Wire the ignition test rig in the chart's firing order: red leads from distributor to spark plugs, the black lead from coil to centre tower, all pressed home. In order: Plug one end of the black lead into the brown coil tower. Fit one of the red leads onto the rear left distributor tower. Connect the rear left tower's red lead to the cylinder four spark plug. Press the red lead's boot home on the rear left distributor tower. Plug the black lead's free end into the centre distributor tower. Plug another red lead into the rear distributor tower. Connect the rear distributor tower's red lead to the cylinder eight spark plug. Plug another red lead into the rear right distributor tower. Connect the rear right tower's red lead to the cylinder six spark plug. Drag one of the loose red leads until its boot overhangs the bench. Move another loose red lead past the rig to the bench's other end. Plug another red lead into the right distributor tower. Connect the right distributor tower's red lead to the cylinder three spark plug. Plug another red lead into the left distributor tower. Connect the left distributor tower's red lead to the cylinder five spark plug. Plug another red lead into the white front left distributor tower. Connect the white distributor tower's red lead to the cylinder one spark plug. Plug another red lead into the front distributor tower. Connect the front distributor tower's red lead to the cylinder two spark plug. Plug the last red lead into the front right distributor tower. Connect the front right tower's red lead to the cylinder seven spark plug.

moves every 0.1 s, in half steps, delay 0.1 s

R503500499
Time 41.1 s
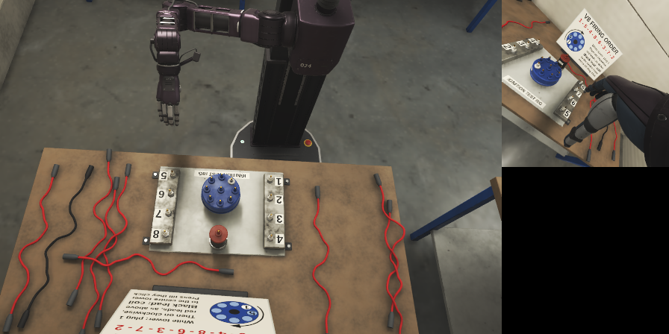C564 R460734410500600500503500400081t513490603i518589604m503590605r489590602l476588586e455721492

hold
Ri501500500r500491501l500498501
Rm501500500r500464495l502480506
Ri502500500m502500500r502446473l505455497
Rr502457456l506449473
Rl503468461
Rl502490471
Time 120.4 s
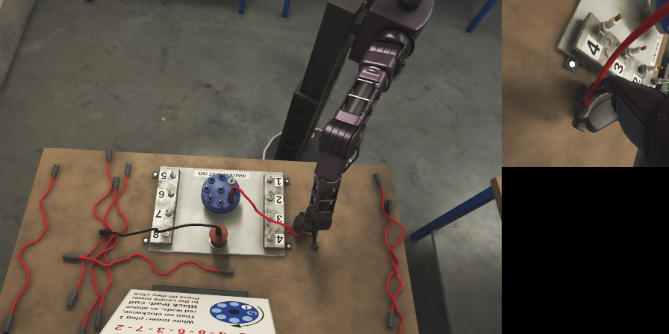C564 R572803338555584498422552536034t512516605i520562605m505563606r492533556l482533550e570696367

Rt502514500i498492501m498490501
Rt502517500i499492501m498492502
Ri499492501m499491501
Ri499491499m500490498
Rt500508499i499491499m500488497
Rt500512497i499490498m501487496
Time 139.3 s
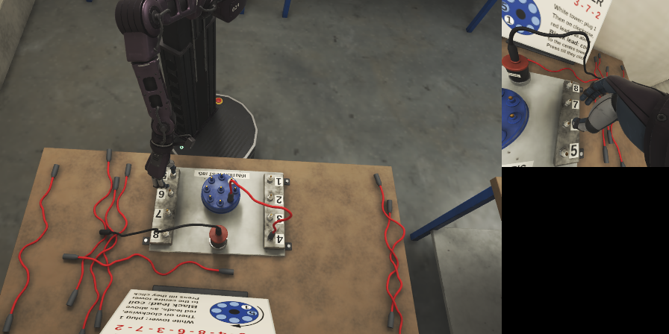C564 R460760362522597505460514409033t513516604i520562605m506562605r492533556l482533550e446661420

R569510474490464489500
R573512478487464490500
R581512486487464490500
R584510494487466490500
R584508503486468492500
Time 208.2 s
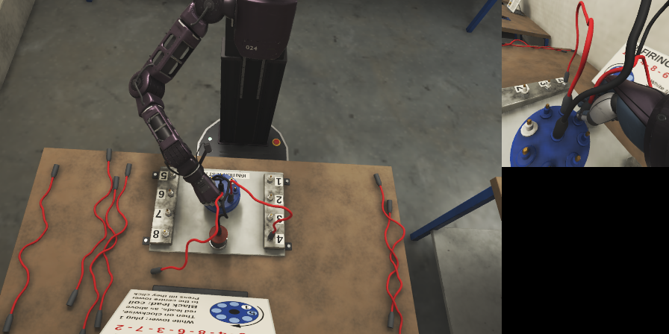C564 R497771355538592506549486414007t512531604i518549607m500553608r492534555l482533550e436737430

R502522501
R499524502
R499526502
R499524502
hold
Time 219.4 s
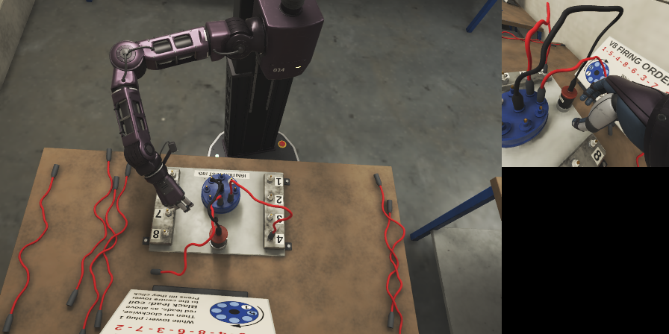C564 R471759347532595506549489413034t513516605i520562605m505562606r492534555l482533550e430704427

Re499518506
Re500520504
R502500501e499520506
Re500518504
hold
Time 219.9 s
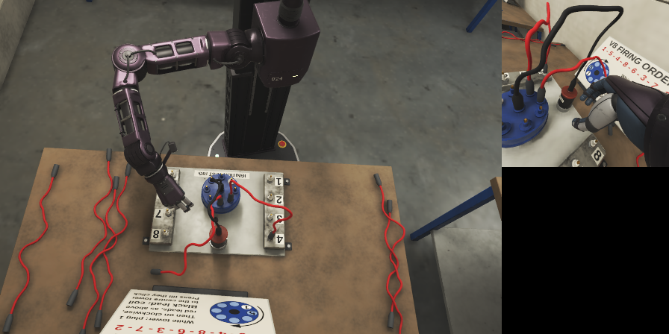C564 R471759348532595506549489413034t513516605i520562605m505562606r492534555l482533550e430707427

hold
hold
hold
hold
R487512481501514507500
R472524461502526516500
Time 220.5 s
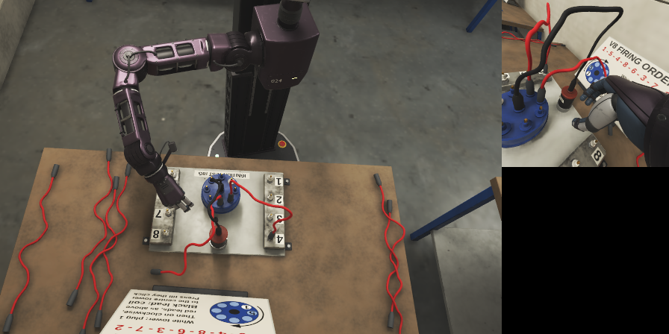C564 R471759347532595506548489413034t513516605i520562605m505562606r492534555l482533550e430709427

R462528452500536520500
R462528452499538522500e507568484
R467522457497536521500e511554481
R471520458497536521500e514550480
R472522461495538520500
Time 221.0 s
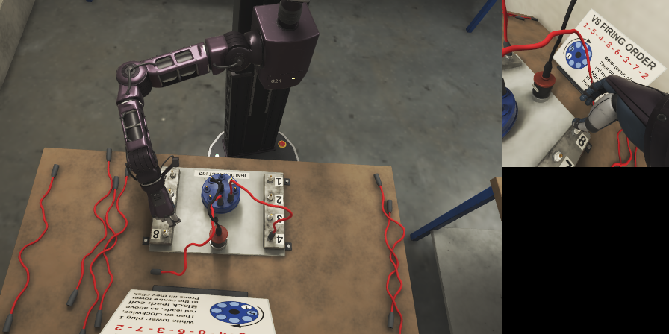C564 R462765337519598500526495403034t513516605i520562605m505562606r492534555l482533550e431722424

R473522462494536519500
R473522463494536519500
R473520463494536519500
R473520463494538519500
R474520464491538520500
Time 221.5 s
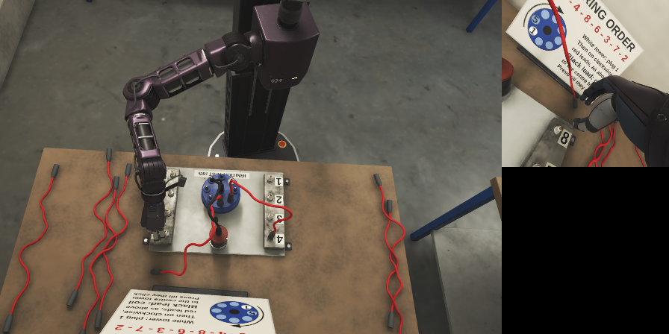C564 R453771326500600492493492401034t513516605i520562605m505562606r492534555l482533550e437734417

R474522464491536520500
R474524464489534519500
R479530464489534519500
R485538465486536520500
R495546467486536520500
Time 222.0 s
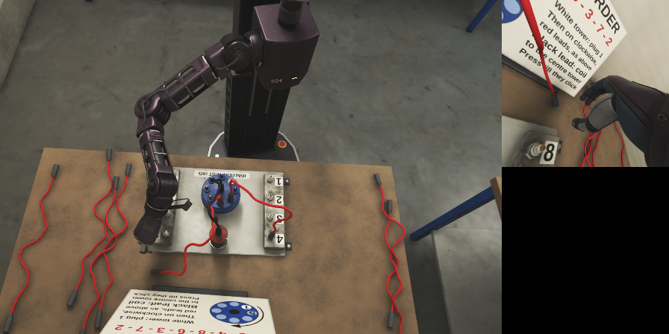C564 R446777318484598487468483407034t512516605i520562605m505562606r492534555l482533550e444742411

R502552470486534520500
R512558474485532519500
R516558479485530519500
R515542487490520513500
R508522493494510508500
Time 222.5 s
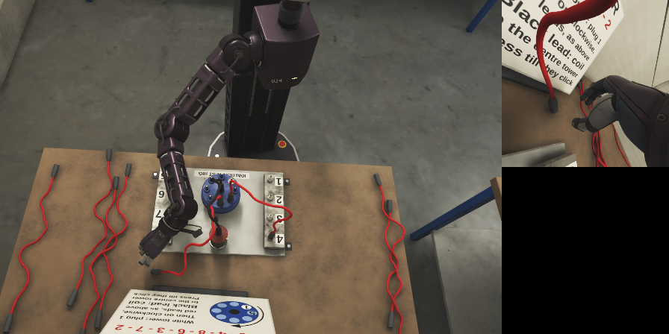C564 R446790310465592484447466422034t512516605i520562605m505562606r492534555l482533550e458754403

hold
R500500500
R499498502
hold
hold
R505522485497500492500
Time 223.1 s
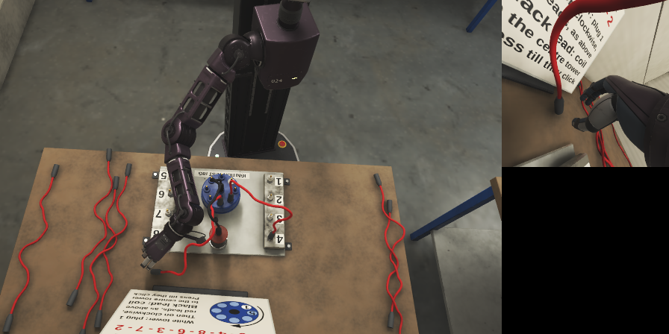C564 R447793309461590483445462426034t513516605i520562605m505562606r492534555l482533550e462756401

R510544469495500487500
R516546465494500489500
R517534472496500494500
R514518484497500497500
R507508494
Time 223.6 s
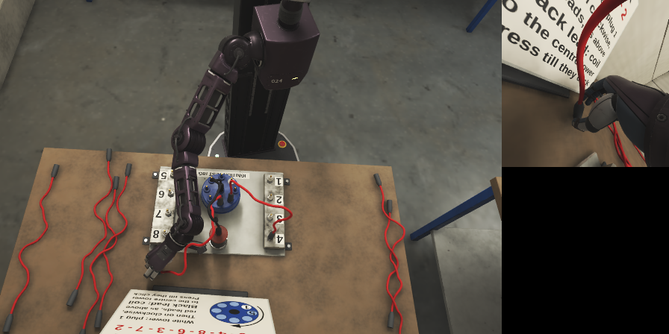C564 R449802303467592480442464427034t513516605i520562605m505562606r492534555l482533550e470757396

R500502500
hold
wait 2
R499496502
R497494503
hold
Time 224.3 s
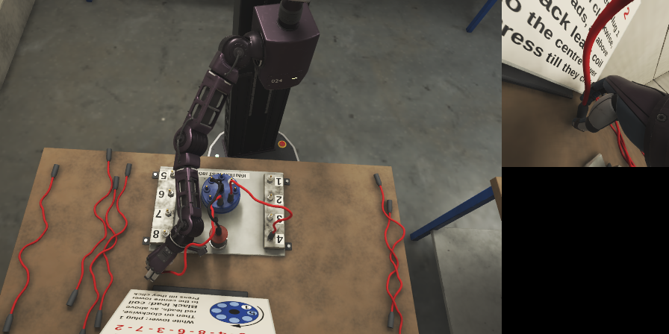C564 R449803302468593480442464427034t513516605i520562605m505562606r492534555l482533550e471757395

hold
hold
Rt501507500i498494500m498494500
Rt502517500i499493501m498492502
Ri499492501m498491501
Ri499492500m500490499
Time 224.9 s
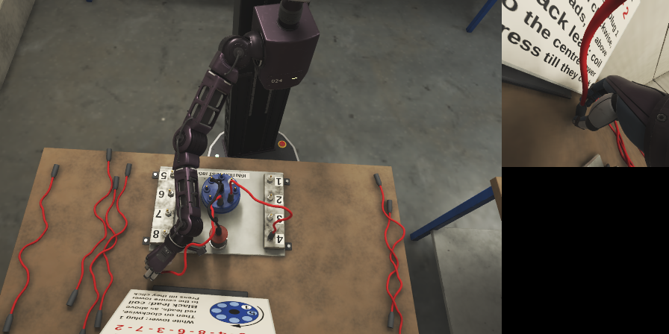C564 R449802302468593480442464427023t513522605i519558606m503558606r492534555l482533550e471757395

Rt500505499i499492500m500491498
Rt500508499m501488497
Rt499513496i500492499m501488496
Rt500518494i499489498m501488496
Rt499519493
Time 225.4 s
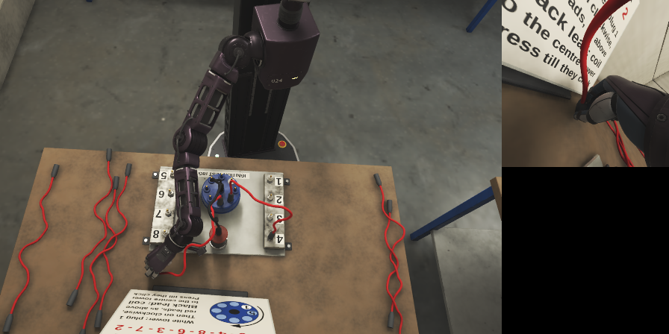C564 R449802302468593480442464427012t514527606i518553607m503550607r492534555l482533550e471757395

Rt499520492
Rt499522491
hold
hold
hold
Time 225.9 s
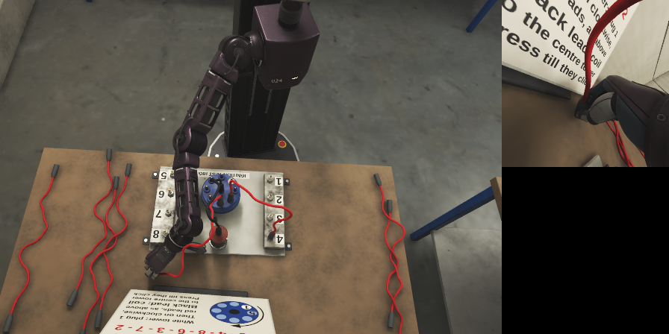C564 R449802302468592480442464427010t512530605i518554608m503551608r492534555l482533550e471757395

Rt499502500i499494499m501494498
Rt501500500i500499500m500499500
Rt500498500i499502500m500502500
Rt500498499i499507500m499505500
Rt500492499i499511498m500509498
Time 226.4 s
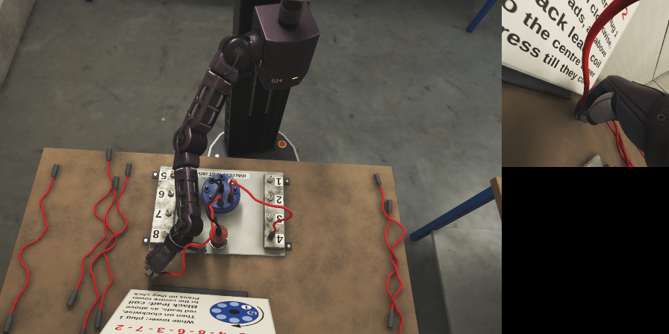C564 R449802302468592480442464427013t512527606i518555608m503552609r492534555l482533550e471757395

Rt500487498i500510496m501512497
Rt500491499i502508497m502507497
Rt500497500i502501499m502502499
Ri502497500m502498500
hold
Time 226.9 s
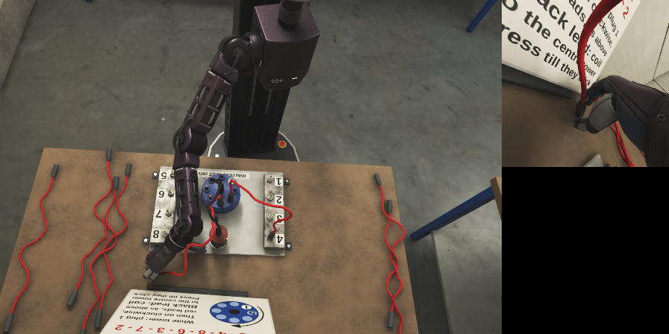C564 R449802302468593480442464427034t512517604i519564606m504562605r492534555l482533550e471757395

Rt501501500
hold
hold
R503498499501500498500
R506500496502500495500
hold
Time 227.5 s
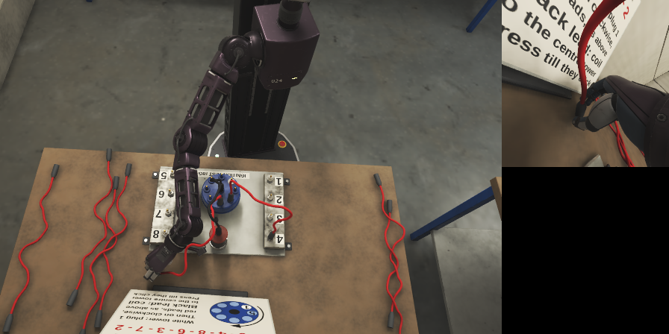C564 R449802302469593480442465427030t513518605i519561605m505561606r492534555l482533550e471757395

hold
hold
Rt500506500i498494500m498495500
Rt501515500i499492501m498492501
Ri499492501m498491501
Ri500492500m499490500
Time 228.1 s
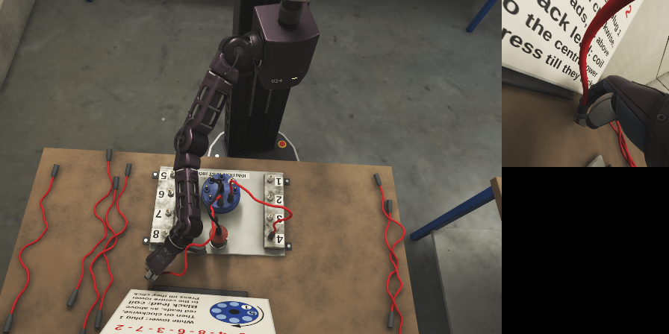C564 R449803301470594481441466427016t513527605i518555606m504555606r492534555l482533550e472756394

Rt500507499i499491499m500489498
Rt500511498m501488497
Rt500516495i499492499m501488496
Rt500521492i499490498
Rt499521492
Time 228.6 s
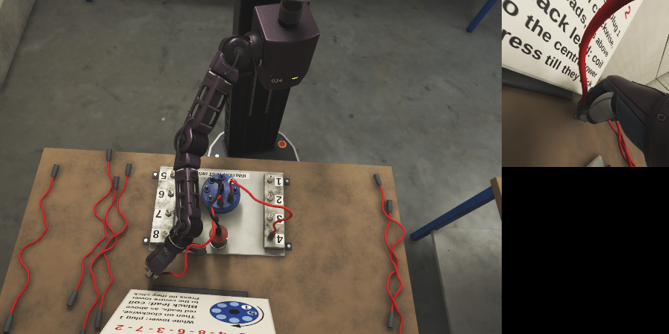C564 R449802301470593481441466427011t514528606i518551607m502552608r492534555l482533550e472756394

Rt499522491
R501500503
hold
hold
hold
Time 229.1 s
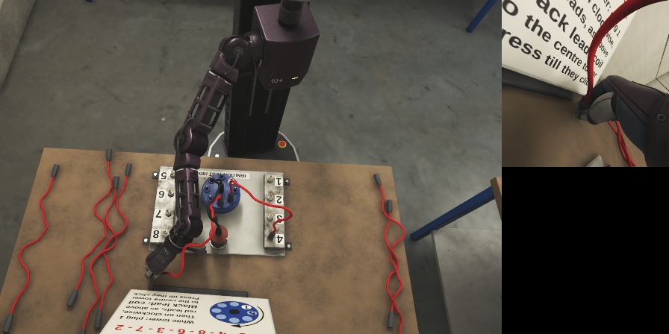C564 R449802301470594481441466427009t512530605i518551607m502553608r492534555l482533550e472756394

hold
hold
hold
hold
R502496501
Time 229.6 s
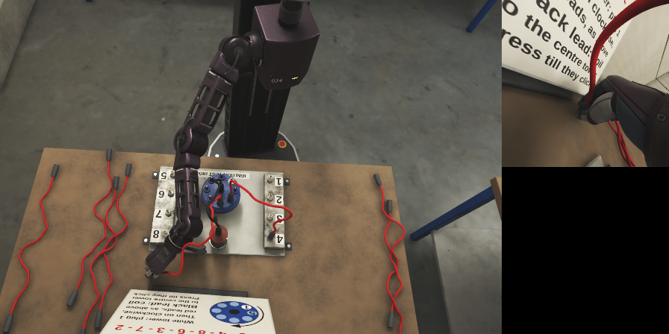C564 R449802301470594481441466427009t512530605i518551607m502553609r492534555l482533550e472756394

R502474501499498497500
R499444502499496493500
R497420503498490484500
R496410505498482475500
R497408503498478471500e440460517
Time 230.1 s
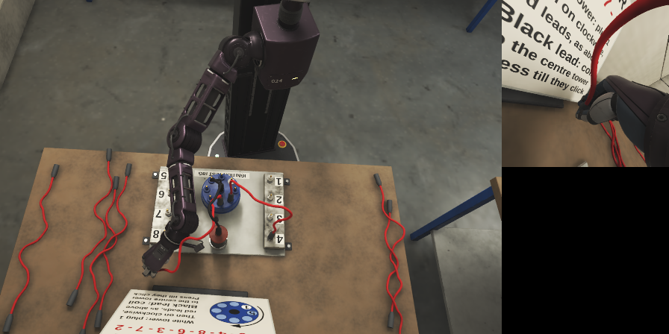C564 R449789301481596479443471423009t512530605i518551607m502553609r492534555l482533550e464753397

R495412506499476469500
R489426519500476467500
R483442538500478467500
R475462555500478467500
R470480566500478467500
